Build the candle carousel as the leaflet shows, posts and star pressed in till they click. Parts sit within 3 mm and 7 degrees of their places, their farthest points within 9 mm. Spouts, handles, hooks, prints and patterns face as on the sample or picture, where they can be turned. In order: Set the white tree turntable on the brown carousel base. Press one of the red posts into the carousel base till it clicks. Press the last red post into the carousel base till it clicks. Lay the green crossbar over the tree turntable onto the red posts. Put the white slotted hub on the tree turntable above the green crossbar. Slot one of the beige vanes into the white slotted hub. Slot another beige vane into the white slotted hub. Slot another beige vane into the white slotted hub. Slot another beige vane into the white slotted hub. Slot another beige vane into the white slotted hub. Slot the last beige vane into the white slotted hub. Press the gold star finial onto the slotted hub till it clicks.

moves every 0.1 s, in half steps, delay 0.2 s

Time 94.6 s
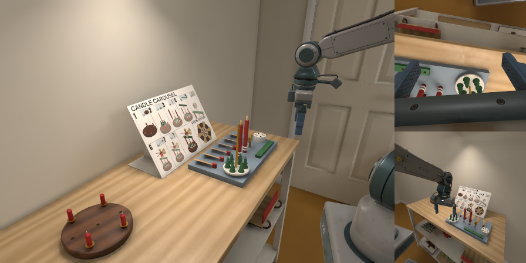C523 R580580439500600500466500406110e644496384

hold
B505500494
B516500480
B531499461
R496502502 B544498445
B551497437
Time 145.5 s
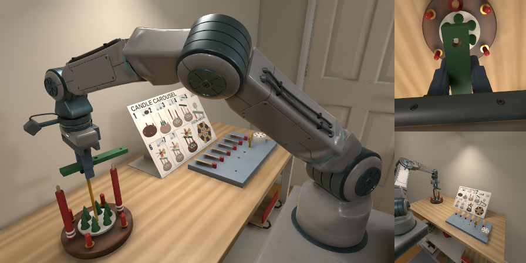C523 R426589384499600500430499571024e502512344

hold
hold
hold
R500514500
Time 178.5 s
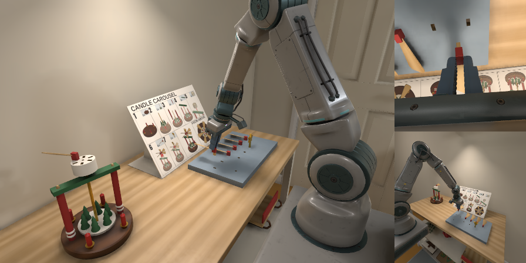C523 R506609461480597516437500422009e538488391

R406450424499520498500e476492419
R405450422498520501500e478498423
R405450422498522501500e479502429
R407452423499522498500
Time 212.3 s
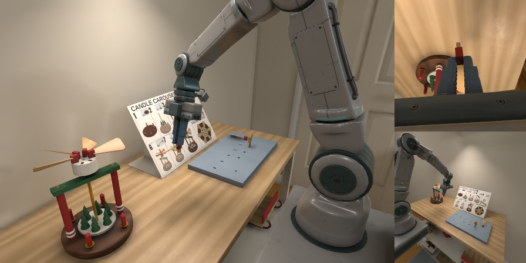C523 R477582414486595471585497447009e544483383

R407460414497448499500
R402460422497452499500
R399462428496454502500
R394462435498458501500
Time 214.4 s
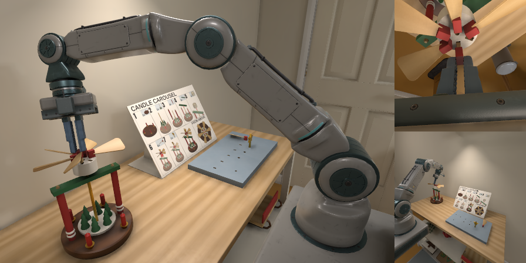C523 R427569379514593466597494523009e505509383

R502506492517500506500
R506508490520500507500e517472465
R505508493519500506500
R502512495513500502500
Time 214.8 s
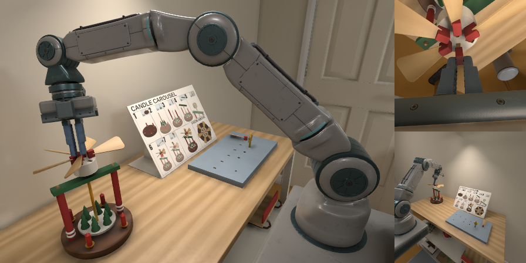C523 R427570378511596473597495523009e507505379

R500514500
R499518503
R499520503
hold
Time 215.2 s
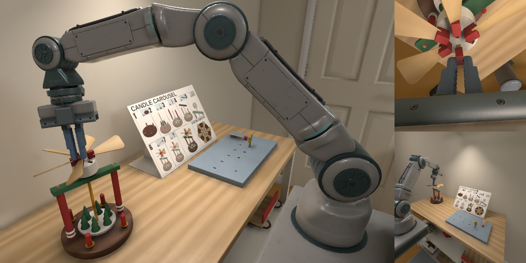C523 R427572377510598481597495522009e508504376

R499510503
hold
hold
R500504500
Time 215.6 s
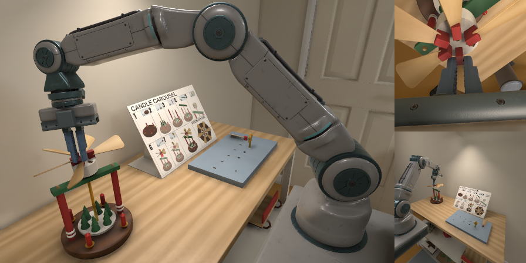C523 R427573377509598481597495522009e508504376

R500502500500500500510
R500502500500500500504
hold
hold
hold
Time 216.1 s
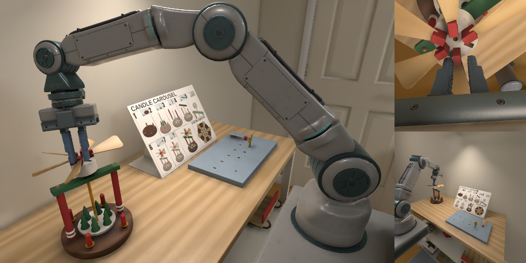C523 R427574377509598481597495522013e508504376

hold
hold
R502482504500504500500
R507464508500508500513
R521448522498514501500
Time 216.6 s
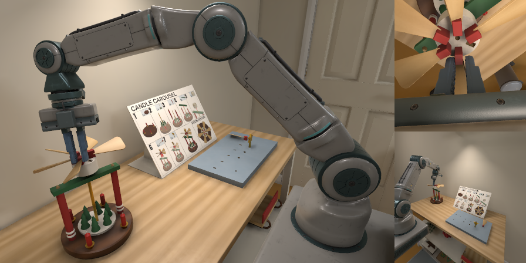C523 R427573377509598481598495521013e508504376

R540446544498520501500
R562464571500526500500
R578488587500532500500
R585508597498538501500
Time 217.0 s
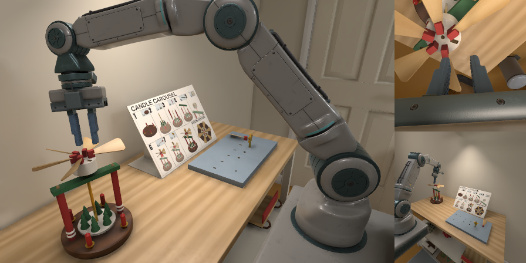C523 R433563383506598479599496511026e513499378

R586516599498540501500
R585522597500542500500
R583526596500544500500
R583530596500546500500e542482509
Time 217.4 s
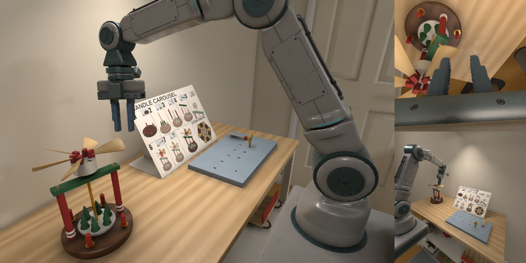C523 R453566406499597478598496479026e531489383

R584534598500548500500
R582538594498550501500
R582540594499552503500
R582542594501552502500
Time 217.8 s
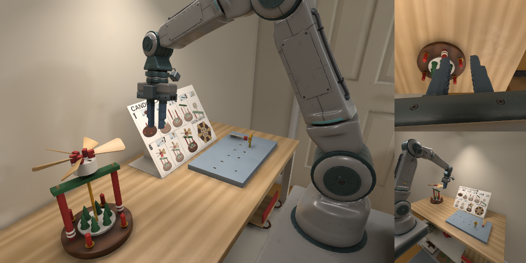C523 R470573426491597478585496447026e539486386

R582542594500552500500
R582544594500552500500
R583544596501554502500
R582544594503554501500
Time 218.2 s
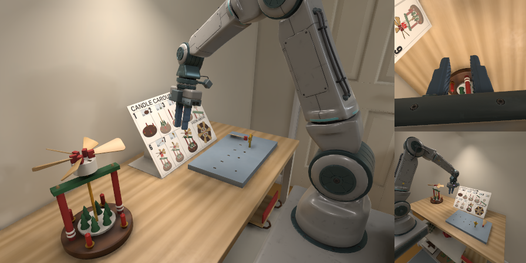C523 R487582445482597483559497419026e543486392

R582544594503552501500
R583544596500552500500e495520544
R583544596501552502500
R583544596503550501500
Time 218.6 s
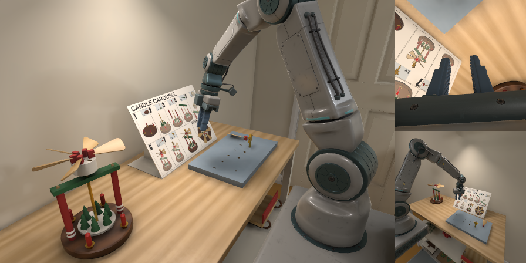C523 R504591465477597492524497403026e544489400

R584544595503548501500
R584544595500546500500
R583542596503546501500
R583542596503544501500e503544564
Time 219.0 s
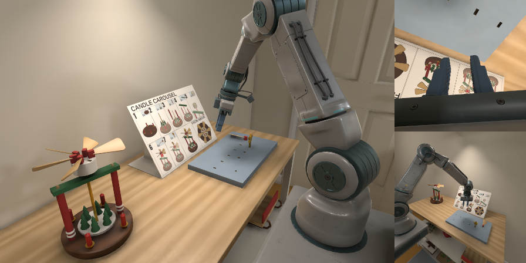C523 R521601485475597501488498401026e544495412

R584542595503542501500
R584544595502538499500
R583544593502534499500
R576544584503530501500
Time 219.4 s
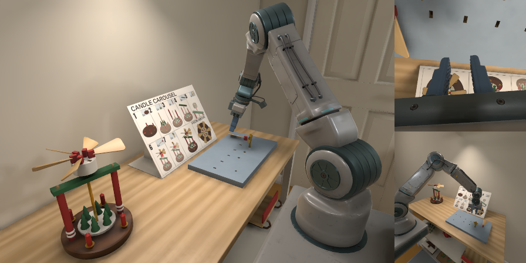C523 R537609503476597509462499407026e545502423

R565542572503524501500
R541534546500514500500
R520526523500508500500
R506516506
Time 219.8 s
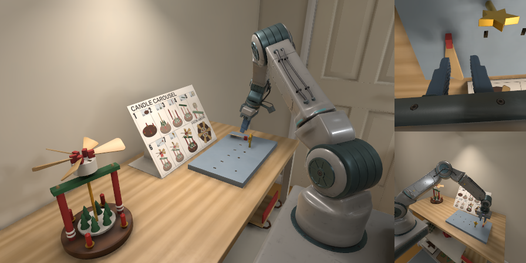C523 R552618521478597514444499417026e551517438

hold
R499502498
hold
hold
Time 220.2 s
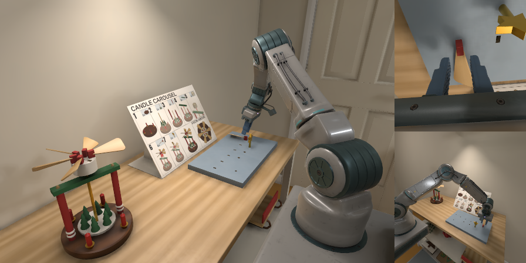C523 R553621521478597514443499418026e551518440

hold
R500510500502498499500e490508503
R500522500e492512507
R500526500
R500520500
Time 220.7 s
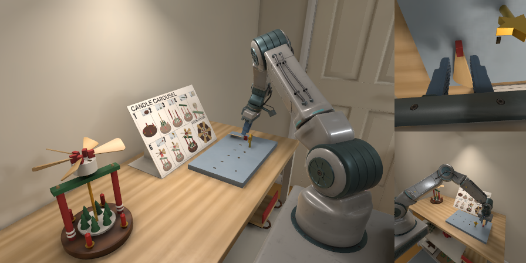C523 R553623521478597515443500418026e550519440

R500510500
hold
hold
R500500500500500500474
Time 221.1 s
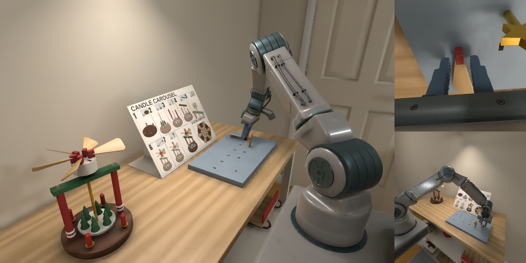C523 R553626521478597515443500418026e550521441

hold
hold
hold
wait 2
R500484500
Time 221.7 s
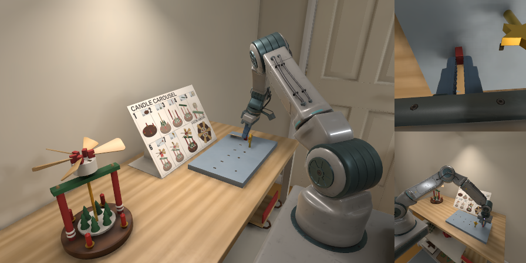C523 R553626521478597515443500418009e550521441

R498468496500498500500
R484452479500490500500
R463448458500480500500
R439442435500466500500
R424442416498456501500
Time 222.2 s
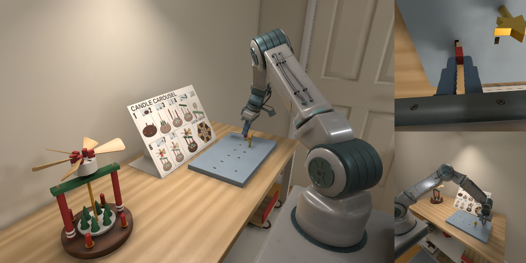C523 R551619519478596514447500415009e550514436

R417442407498448501500
R416442405498444501500e487446434
R416442405496440502500e488452436
R417442407496436502500
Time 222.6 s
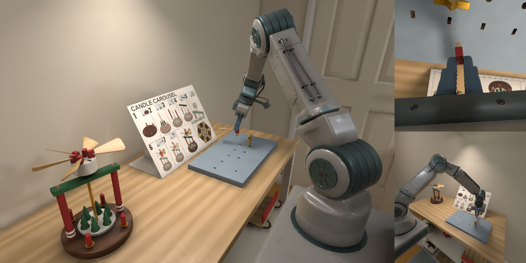C523 R535607501474596506478500403009e547501422

R418442406498432501500
R418442406498430501500
R417442404497428499500
R420444405497426499500
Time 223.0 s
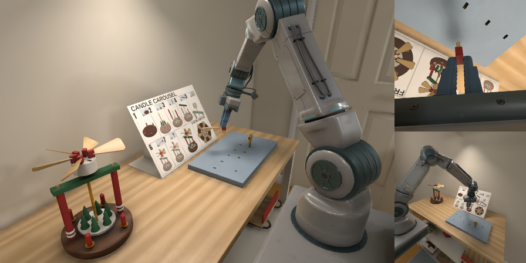C523 R518594482474596493524499403009e547493410

R421444406497424499500
R421442406496424500500
R421442406496424500500
R424444407497422499500
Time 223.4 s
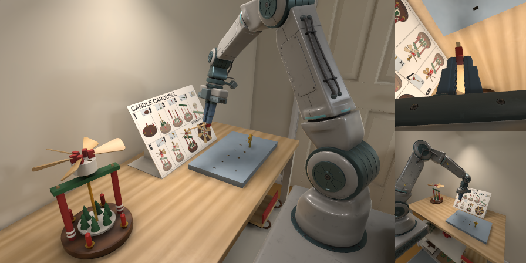C523 R501582462482596479571498430009e545489401

R424442407497422499500e475498468
R422442408497422499500
R422444408497424499500
R423446410497426499500
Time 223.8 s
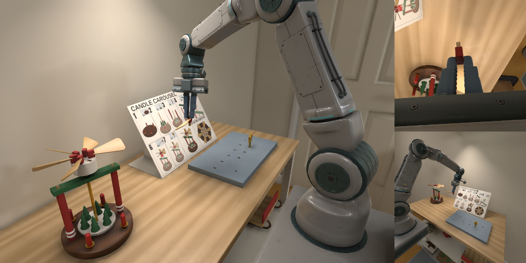C523 R485570442497596471598496479009e541488395

R423450410499426498500
R419456410499428498500
R417466407499430498500
R416474405499434498500
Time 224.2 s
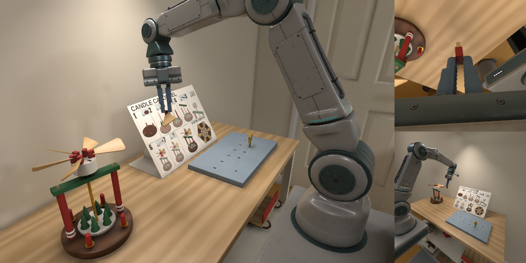C523 R469559423514596474594495533009e532490391

R413484404499438498500
R411494405500440500500
R412508407500444500500
R417520407500450500500
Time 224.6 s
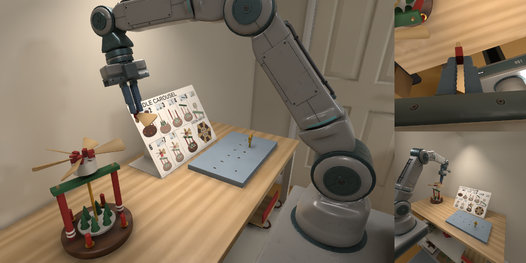C523 R451554403526595483568494573009e518498387

R425536418499458498500e427562458
R441548434499466498500
R466548464500478500500
R487536489501488502500
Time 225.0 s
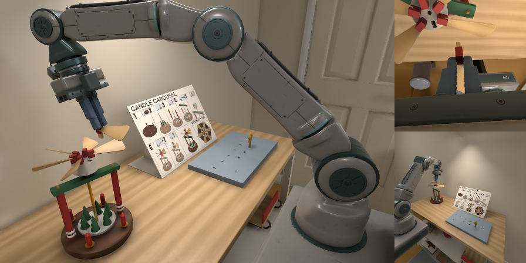C523 R436558387530595492542494590009e506508382

R498518501
R500508500
hold
hold
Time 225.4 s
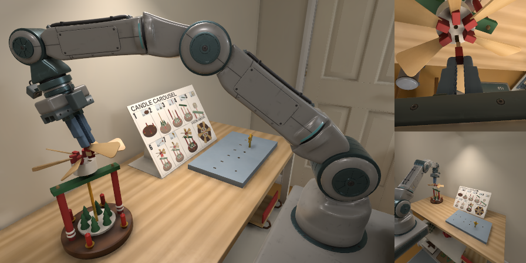C523 R432566382531595496532494595009e501512379

hold
hold
R501508502492502502500
R500514504488506502500
R500514504489506501500
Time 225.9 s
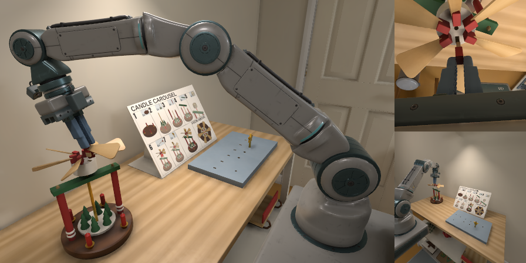C523 R431566382531595495532495595009e501512379

R498510501
R501508497
R502508499502500504500
R504508500507500508500
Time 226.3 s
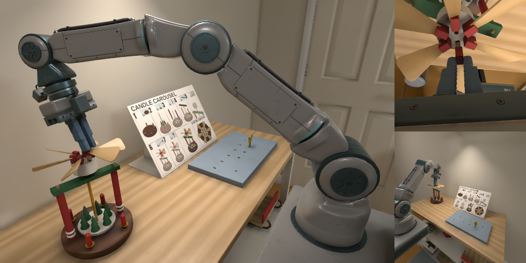C523 R431569383529595488535501594009e502512381

R507506496509500513500
R507506492513500516500
R505508493512500514500
R503510496508500510500
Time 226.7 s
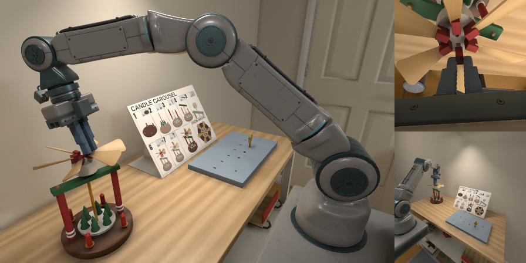C523 R432570382523597493535498594009e507506380

R500514500
R498518501
R498520501
hold
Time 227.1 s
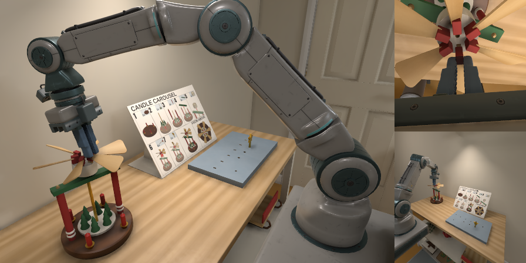C523 R433572381517598498535496594009e509503378

hold
hold
R500504500
R500502500499500498510
R500502500499500498504
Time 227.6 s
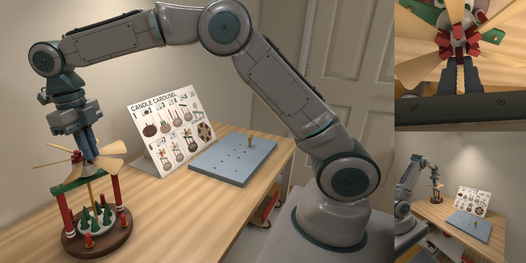C523 R433573381517599498535496594009e509503379

hold
R500498500
hold
hold
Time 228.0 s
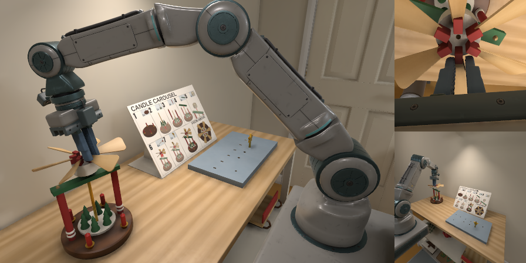C523 R433574381518598498535496594013e509503379

hold
hold
R503484501500502500500
R505466504501506502519
R520446519501512502500
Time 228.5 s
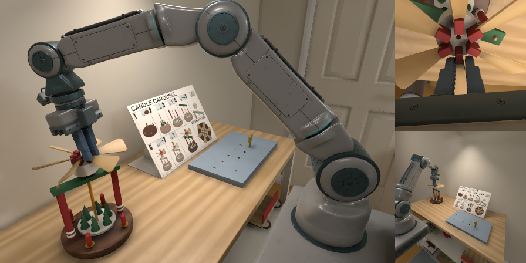C523 R433573381518598498535496594013e509503379

R536440537501516502500
R561458560499522503500
R579484577499526503500
R588510586501530502500
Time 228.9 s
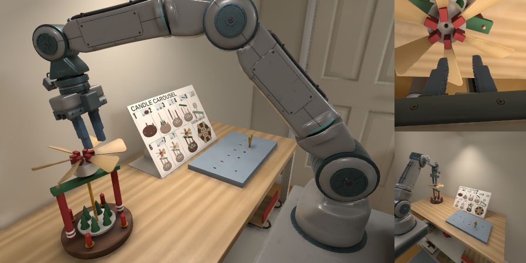C523 R438563386516599497544496590032e517497380

R588526586501534502500
R588534586501536502500
R588534586502538504500
R588534586502538504500
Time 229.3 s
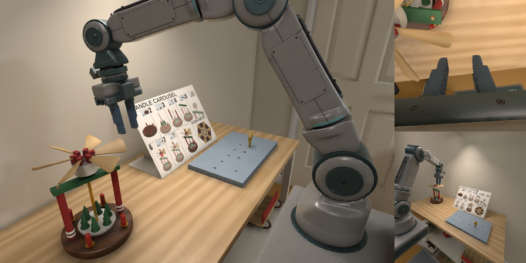C523 R454565402514599494560497580032e529490384

R587536584504540503500e540484503
R588536586504540503500
R587534584504542503500
R588534586504542503500
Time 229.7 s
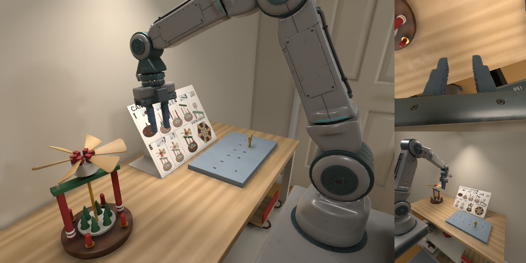C523 R474573422509599492583497556032e542485386

R587536587504542503500
R587536587504544503500
R588536586504544500500
R588536586504542500500
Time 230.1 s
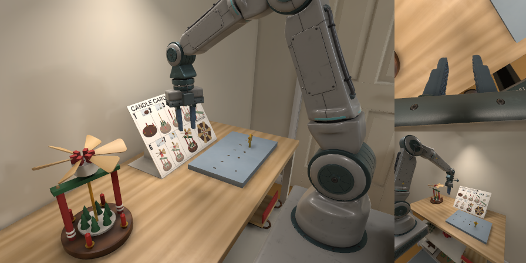C523 R490580437505600492595498532032e546484388

R587536587504542500500
R589536588505542502500
R589536588505540502500
R588534586504538500500
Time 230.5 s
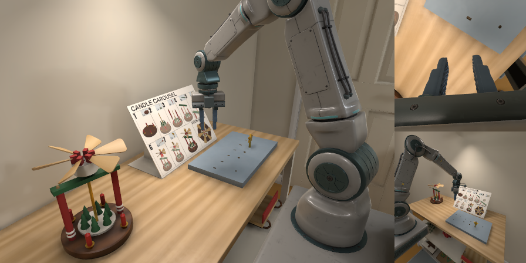C523 R511588458501600494600499497032e549486397

R588534586504536500500e497524552
R589536588504536500500
R588536586504534498500
R589536588504530498500
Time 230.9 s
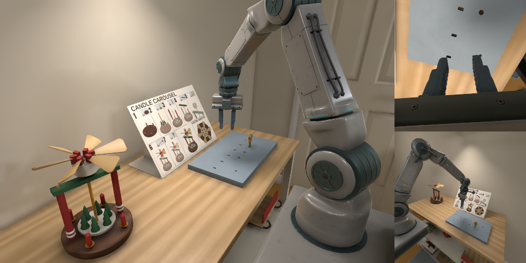C523 R527595474499600496596500473032e549489405

R587536584504528500500
R579536577504524500500
R568534565502518499500
R543530540502512499500
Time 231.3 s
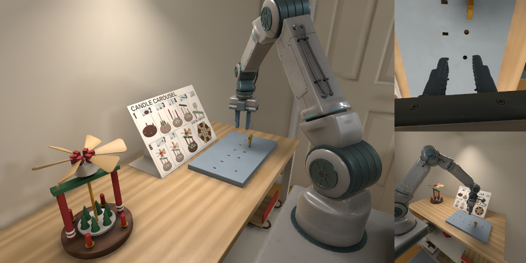C523 R548604494499600499586500450032e553499422

R520524519
R505514504
R500508500
hold
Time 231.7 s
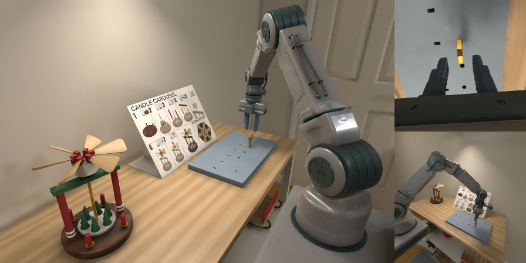C523 R556609502500600500582500443032e554504428

hold
hold
hold
R498512501
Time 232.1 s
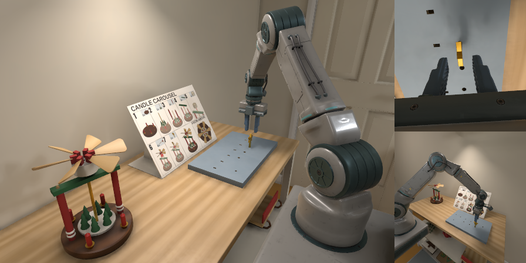C523 R556610502500600500583500444032e554504428

R498526501
R498542501
R500546500e489522517
R500538500
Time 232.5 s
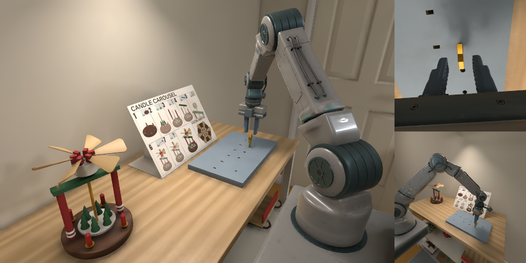C523 R555615502500600500583500444032e554506430

R499522498
R500510500
hold
hold
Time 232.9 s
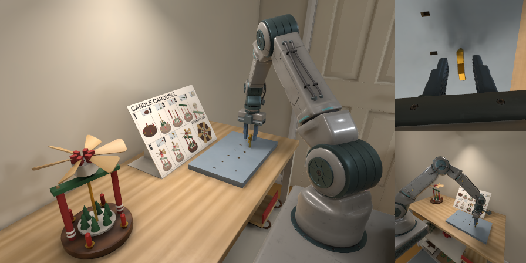C523 R555621502500600500583500444032e552509432

R500500500500500500468
hold
hold
hold
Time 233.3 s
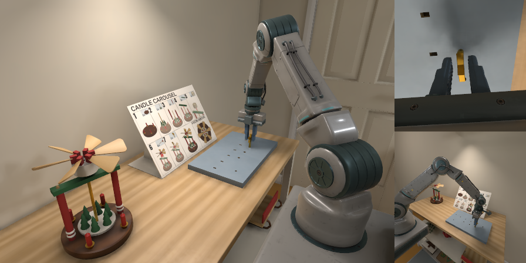C523 R555621502500600500583500444007e552509432

hold
hold
R499484498
R495468496
R478454480500502500500
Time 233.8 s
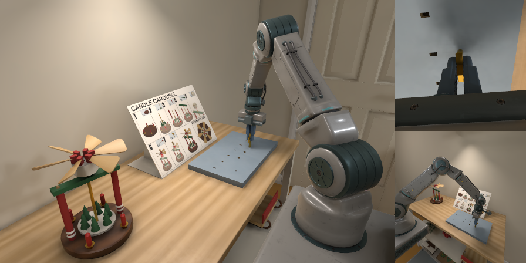C523 R555620502500600500583500444008e553508432

R455448461
R432444439500504500500
R417444424500506500500
R409446418500506500500
